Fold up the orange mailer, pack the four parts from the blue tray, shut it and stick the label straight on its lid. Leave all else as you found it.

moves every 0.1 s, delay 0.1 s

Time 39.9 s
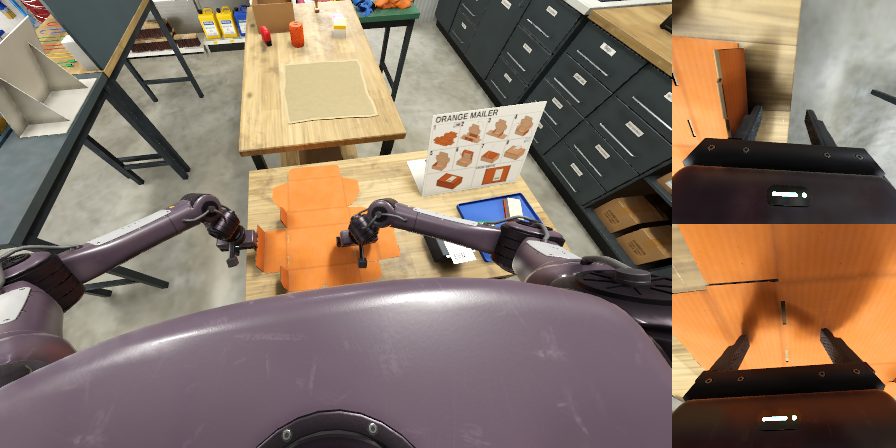C563 R517688329497597522401500486104e590599289 L424689320497600500401497487062e388583267 E491563

L509503501
L507502501
hold
hold
hold
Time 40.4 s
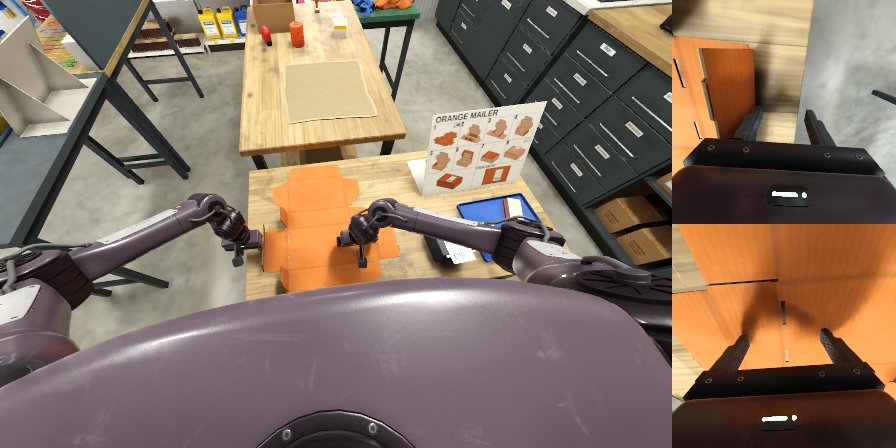C563 R517688329497597522401500486104e590599290 L425689320496600500401496487061e390584268 E491563

L505499499500500499500
L506496498500500497500
L509491496501501492500
L512487496501501485500e485490486
L519487496502501478500e485491483
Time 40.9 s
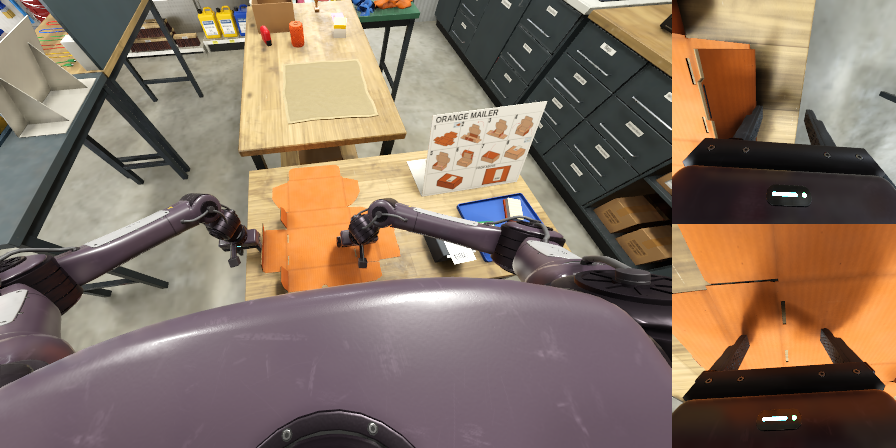C563 R517688329497597522401500486104e591599289 L427685320508600502401508487060e386581264 E491563

L525488498503501474500e488495482
L531490500503502472500
L535491501503502471500
L535490502503501473500
L529486504503500476500
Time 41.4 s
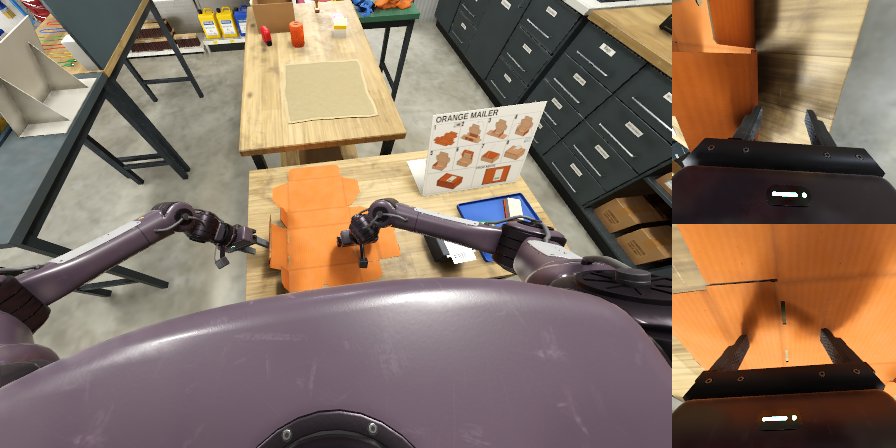C563 R517688329497597522401500486104e590599289 L440679320554584507417555490062e382581256 E491563

L529488504502500483500
L531491505502500490500
L531492504501500495500
L528494504500500500500
L524497503499500506500
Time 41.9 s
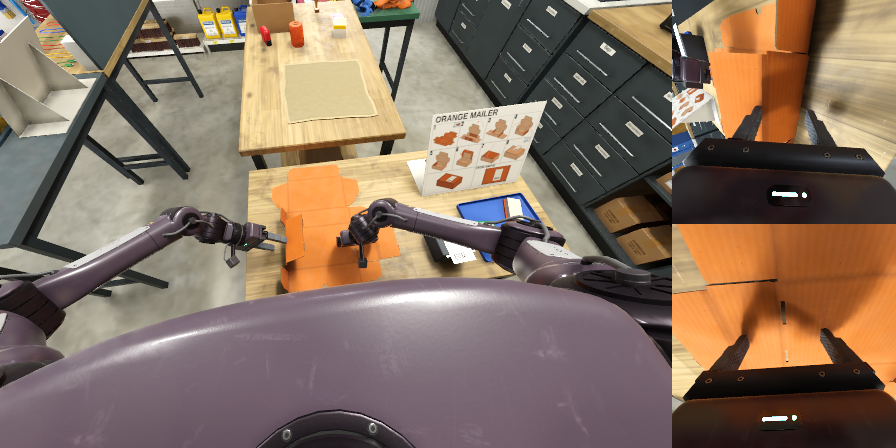C563 R517688329497597522401500486104e590599290 L456674322568573509428569491062e384585257 E491563

L517499502498500513500
L512501501497500520500e508497519
L507504501497500525500
L504507501497500527500
L502510501497500525500
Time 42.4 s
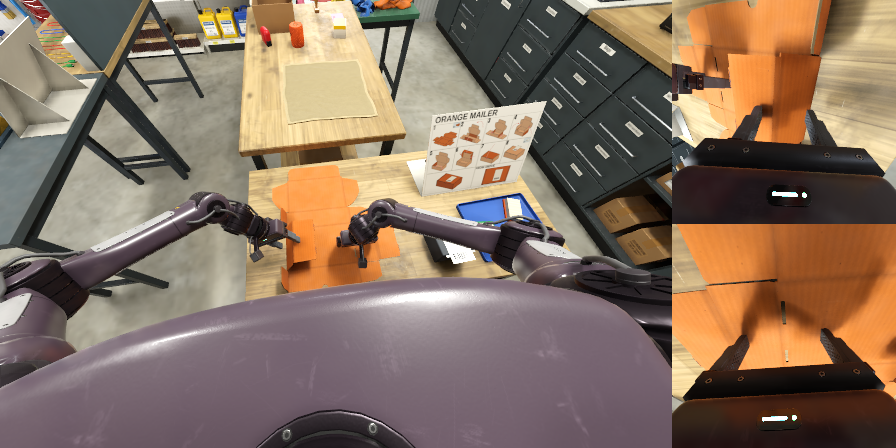C563 R517689329497597522401500486104e590599290 L462675323536593505408537489062e390585268 E491563

L500511501497500519500
L498512501498500512500
L497509500499500506500
L496504500
L494498500500499499500
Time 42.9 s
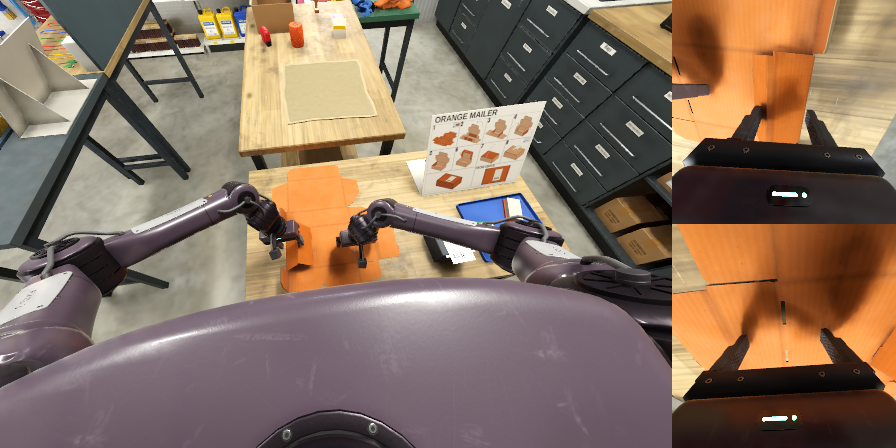C563 R516689329497597523401500486104e589599290 L462679323518598503402518489063e397587275 E491563

L493491499500499497500
L491479499501500495500
L489467499501500496500
L487457499499500504500e488478505
L489454499498500513500e500470524
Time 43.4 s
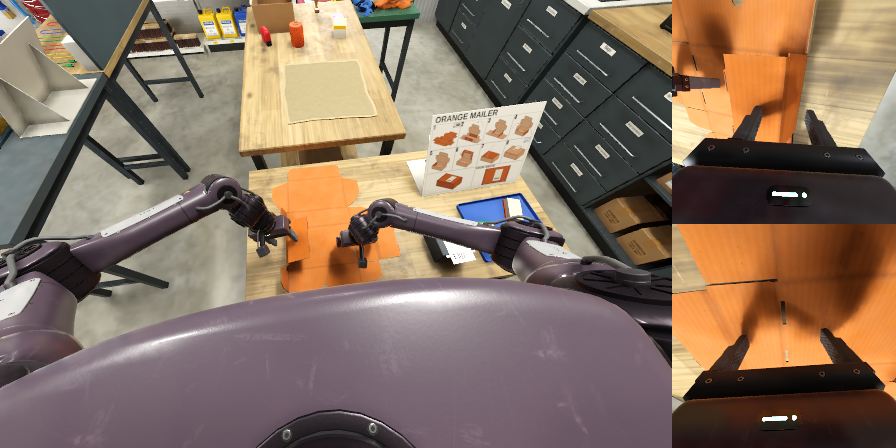C563 R517688329497597523401500486104e590599290 L458664323521598503403521488062e390580273 E491563

L501463500499500517500e514470536
L517477502501500516508e527474542
L531496503503500512500e537480542
L538514504504500507528e541487536
L533532503506500504500e535503522
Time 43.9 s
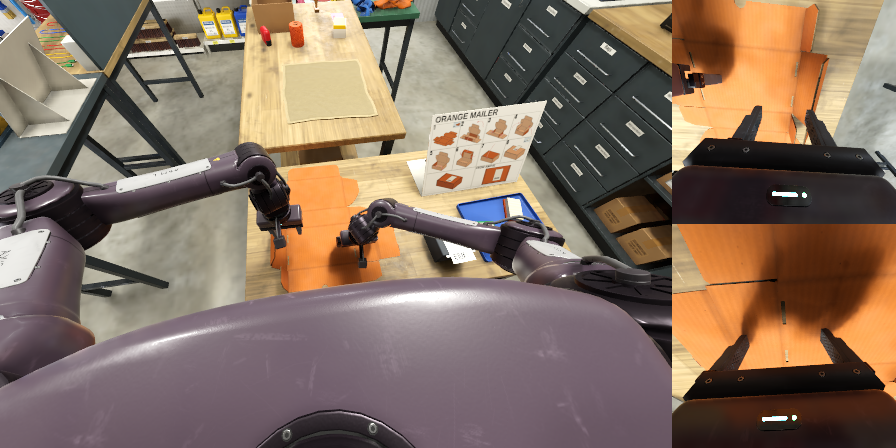C563 R516688329497597522401500486104e590599289 L468656323497600507401498488066e405567293 E491563

L523545503508500502500e527519508
L515552501507500501500e520526499
L510551501507500500500e516526496
L507541501505500500500e511520496
L503528500503501500500
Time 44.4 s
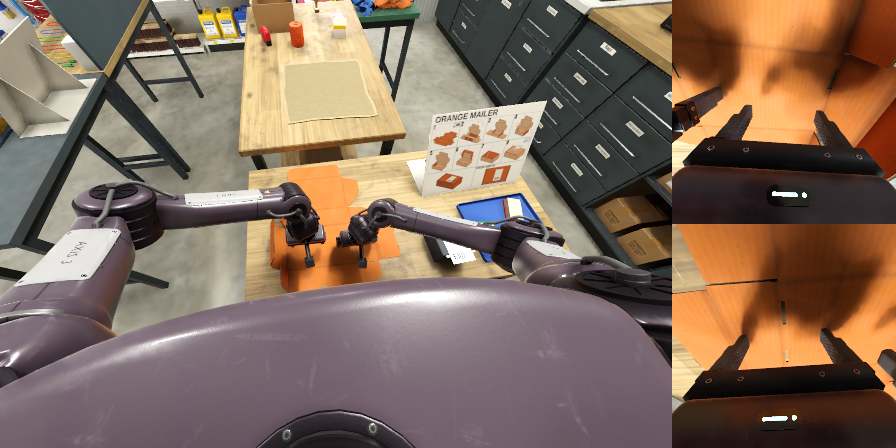C563 R517688329497597522401500486104e590599289 L476681324493598519401496487090e416579294 E491563

L501514500
hold
hold
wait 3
L499501500
hold
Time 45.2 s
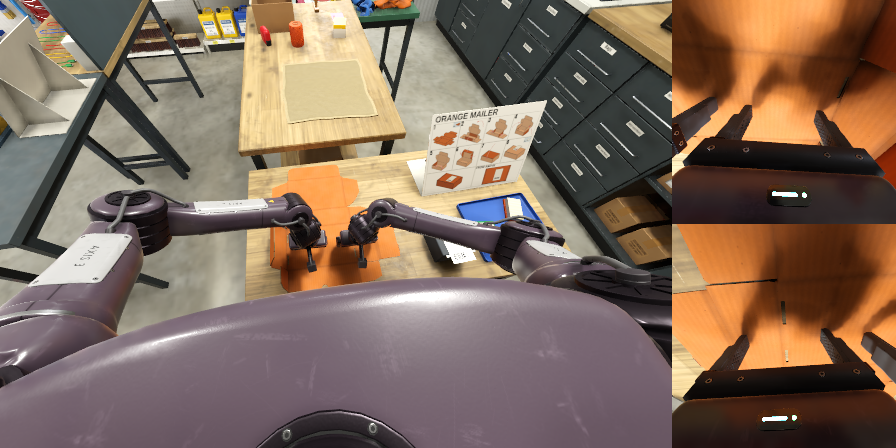C563 R516688329497597522401500486104e590599289 L476685324494598521401496488090e417580293 E491563

hold
hold
R501511498
R502506499500501500460
R504498499499501500460
R508489502498501500460 L501500499500500500514
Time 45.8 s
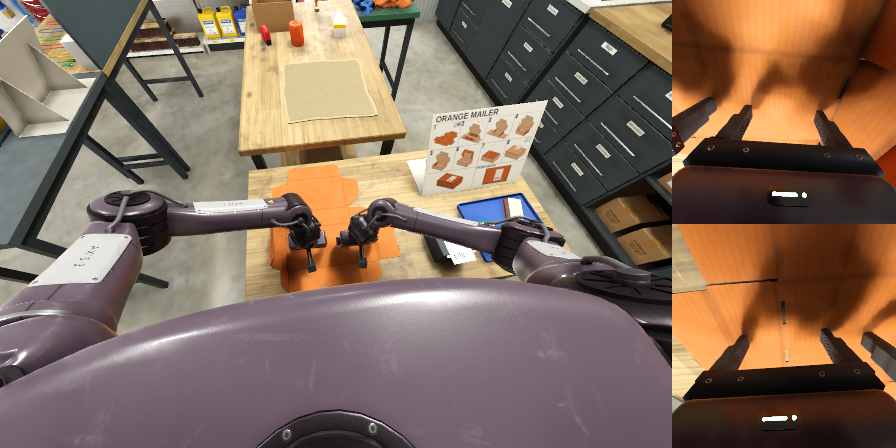C563 R517688328497598521401500486104e590599288 L476685324494598520401496488090e417580292 E491563

R514483512496501500500 L504501498500499498500
R519483523494501499500 L507504496501499497500
R523491535492501498460e491489519 L506507497501500498500
R524499543491501499460e485488523 L504508499500500498500
R525503546492500499460 L502508500
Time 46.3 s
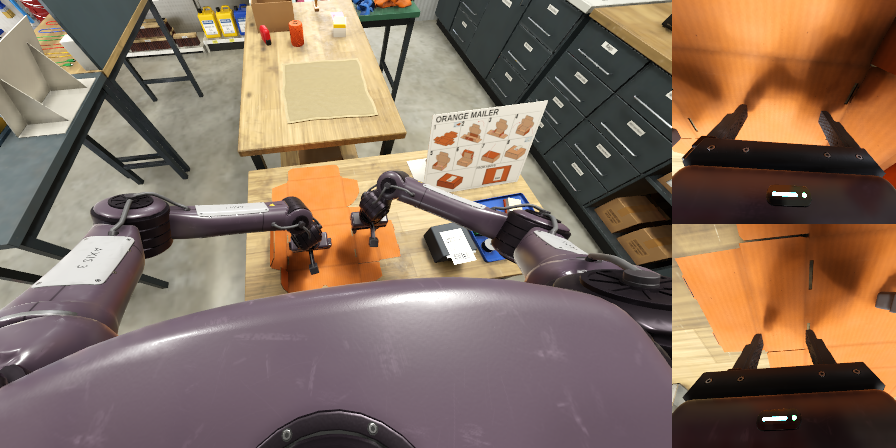C563 R528683343498600510401499488047e588594295 L479688323497598521401500487104e417582291 E491563

R523505543493500499467 L501508499
R518504533495500499500 L500509498
R512503522496500499500 L500512498
R506502511 L500513498
R502500504
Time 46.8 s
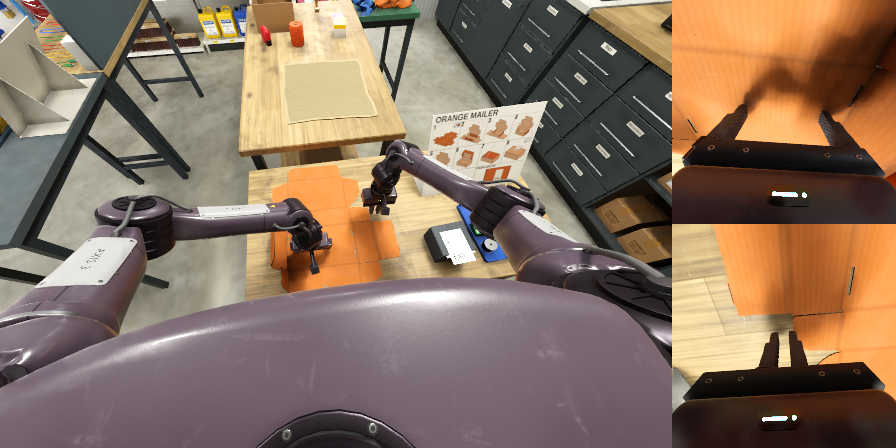C563 R537685360499600500401499488014e579591304 L479689324497598521401500487104e418583292 E491563

hold
R500500501500500500486
hold
hold
hold
hold
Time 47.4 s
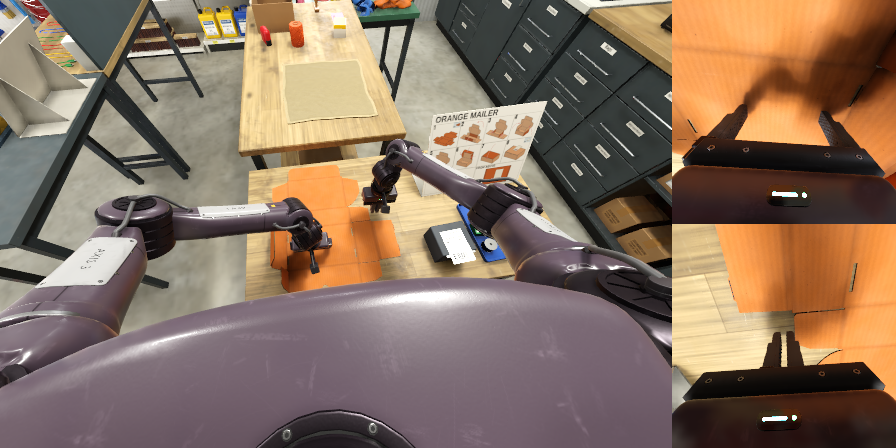C563 R537685360499600500401499488000e579591304 L479688324497598521401500487104e418583292 E491563

hold
R500501500
R500505500
R499509499
R498510499
R498510500
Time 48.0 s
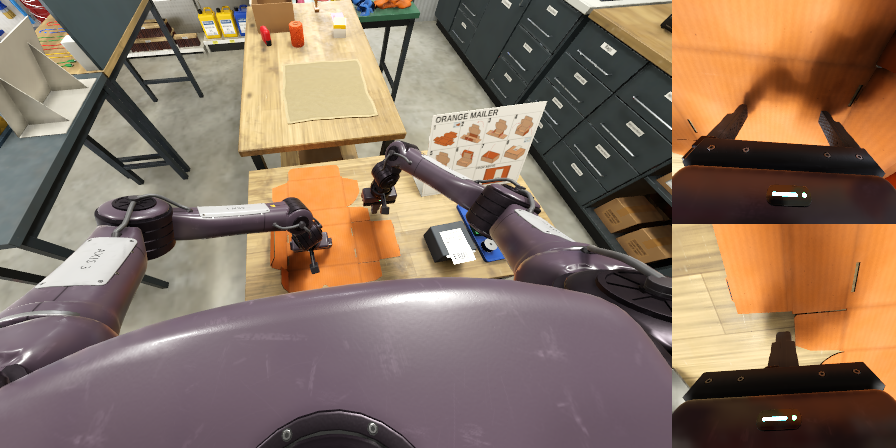C563 R536687360499600500401499488000e577592304 L479688324497598521401500487104e418583292 E491563

R498508500
R499506500
R500504500
R499504500
R497504500
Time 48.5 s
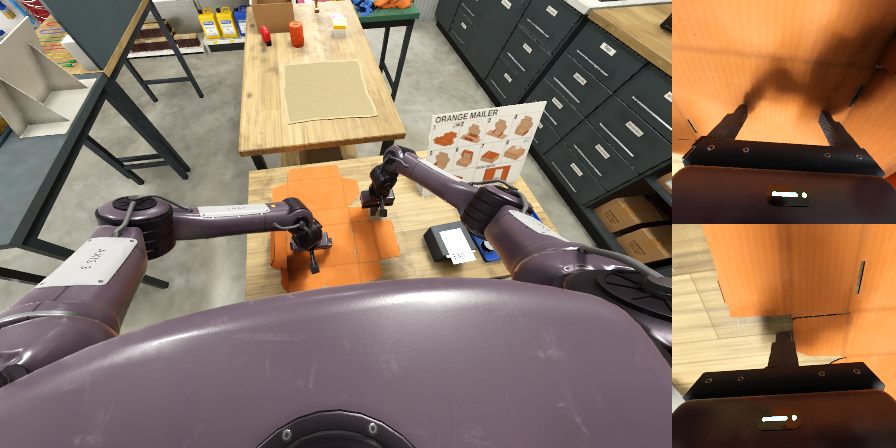C563 R536690360500600500401500488000e576592305 L479689324497598521401500487104e418583293 E491563

R495504499
R492504499
R489504499
R488504498
hold
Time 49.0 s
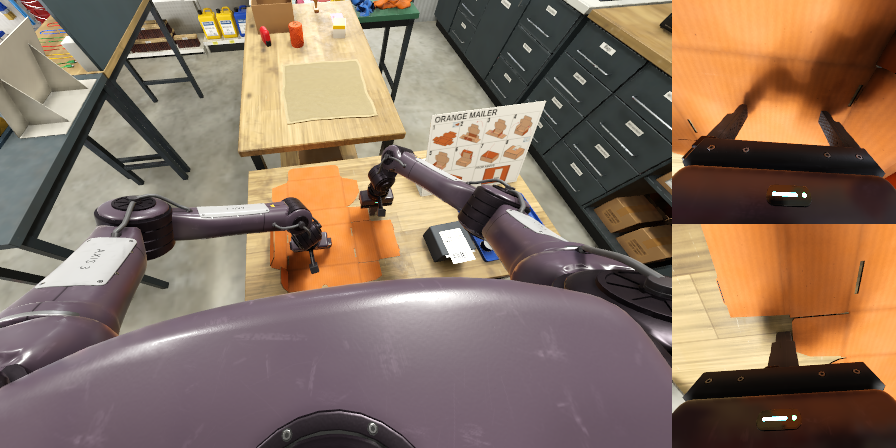C563 R534690360501600500401501488000e574592305 L479688325497598521401500487104e417583293 E491563

R492500499
R492495499
R491490498
R490486498
R487484498500499504500
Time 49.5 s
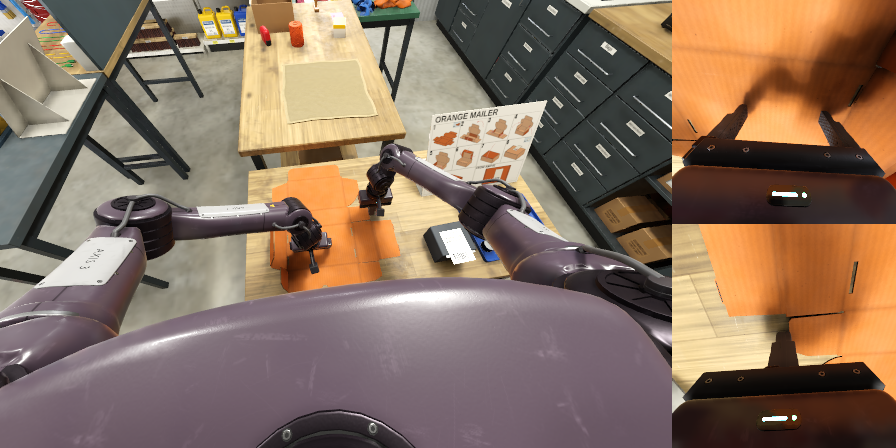C563 R533687360501600500401501488000e575592304 L479688324497598521401500487104e417583292 E491563

R487484498500500506500
R484485498499500507500
R483487497499499508500
R485493498
hold
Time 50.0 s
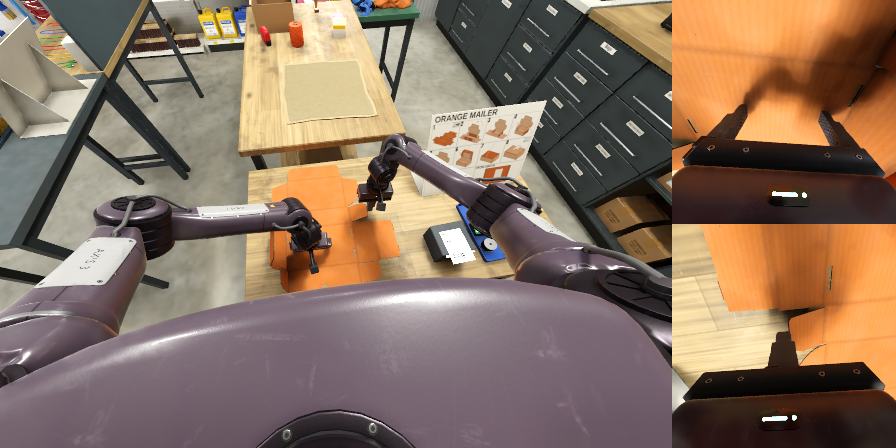C563 R530679360493600500401493488000e579591304 L479688324497598521401500487104e417583292 E491563

hold
hold
R502504499499499505500 L501513498
R511506500499499508500 L503514497
R516513501499499508500
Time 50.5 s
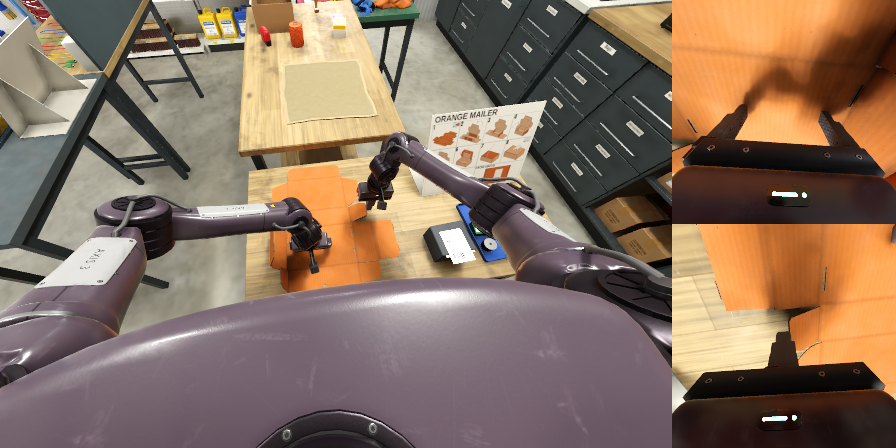C563 R531679360489599499401489487000e582591303 L479688324497598521401500487104e418583292 E491563

R515517502499500508500 L504514496
R510519501499500507500 L503515496500499500500
R502517501500500508500
R494510500499500513500
R490502499498500518500
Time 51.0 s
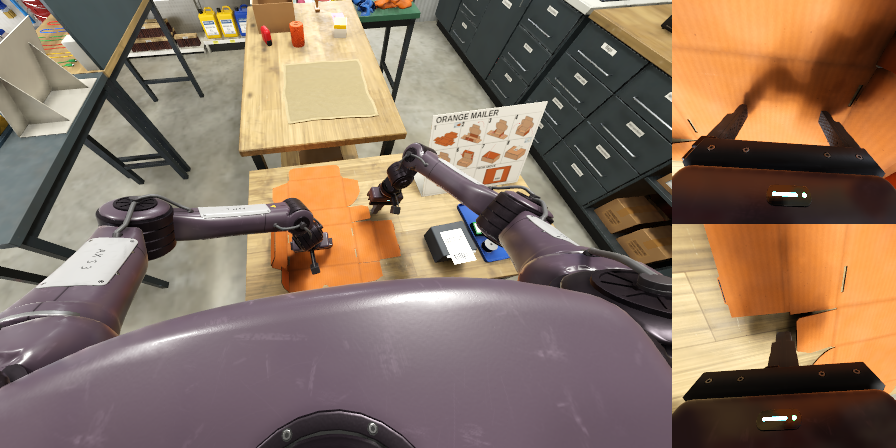C563 R536688360474596497404473487000e583593300 L480688324497598522401500487104e418583292 E491563

R490495499497500520500
R490490498497500518500
R482483497499500510500
R472480496500500500500
R465485495501500488500e495499504
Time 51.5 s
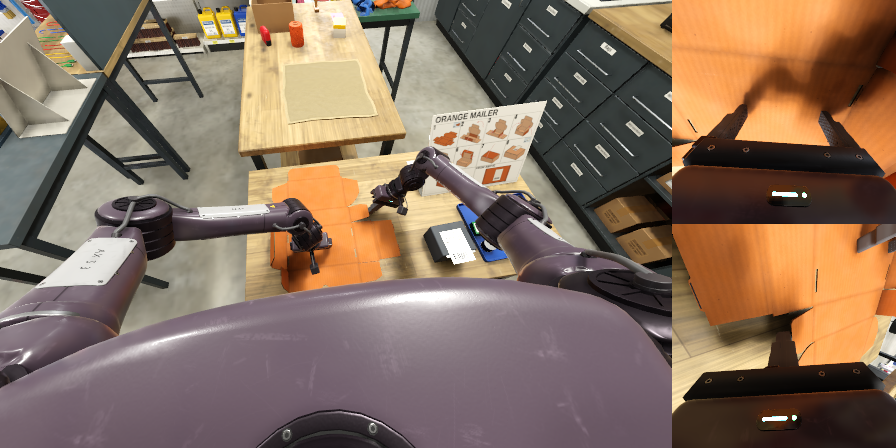C563 R528683359449586494415449489000e584594299 L479688324497598522401500487104e418583292 E491563

R460493494502500479500
R461503495503500481500
R461515495502499488500
R472520497501500494500
R481517498
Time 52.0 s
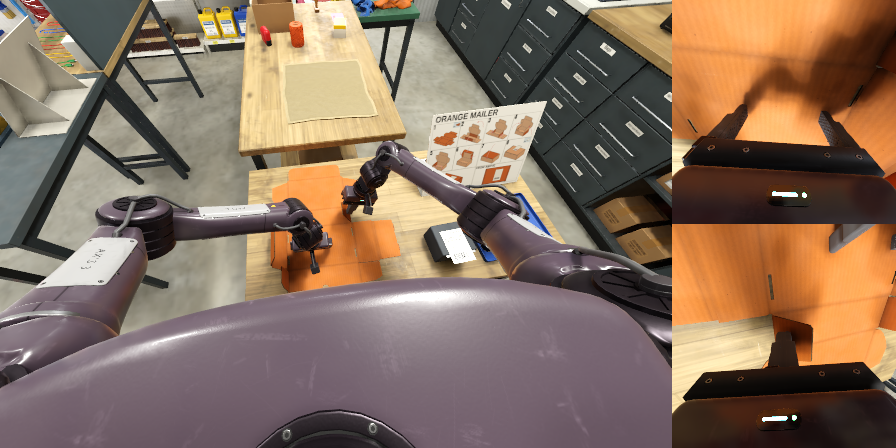C563 R509683356475597497404474487000e571595304 L480688324497598522401500487104e419583292 E491563

R490512498500500501500
R497506499
R505497500500500500500
R512490501500500498500
R525483504501500493500
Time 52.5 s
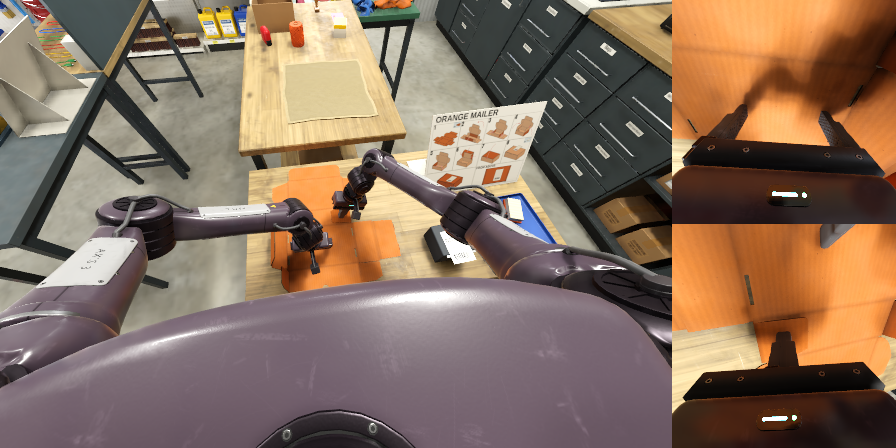C563 R506686356475597497404475487000e569595304 L480688324497598522401500487104e419583292 E491563

R537479505501500490500
R547484501501500488500
R552491496501500488500
R552498487501500491500
R551503479501500495500
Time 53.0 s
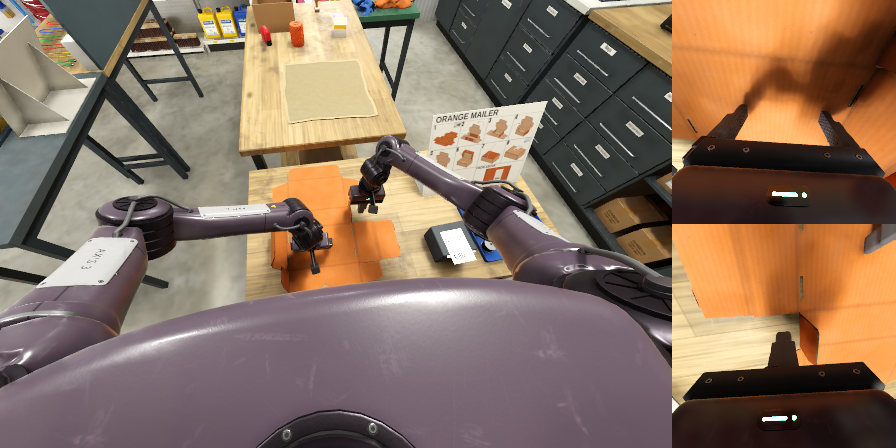C563 R528678355494600500401494487000e583591302 L480688324497598522401500487104e419583292 E491563

R550506474500500497500
R548508473500500497500e538492477
R544513472
R539516473
R529514479
